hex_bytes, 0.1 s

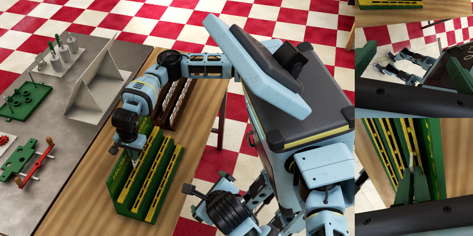R -211 1056 793, 1 100 1, -94 0 33, 4. L 49 840 504, -13 71 69, 65 -46 60, 110. Base. Camera 1253, -3 73 68, 100 4 0

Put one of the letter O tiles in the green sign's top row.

8F380580C800800800FF4800800800800800800000800800800
